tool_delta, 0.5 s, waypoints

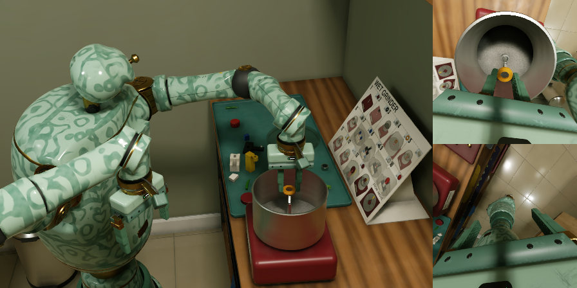R -195 763 800, 1 100 0, -60 0 -80, 110. L 139 857 1036, 0 100 0, -100 0 1, 31. Base. Camera 1091, -3 57 82, 100 6 0

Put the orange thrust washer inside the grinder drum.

R500500500 L507499529500498500490 B500500500
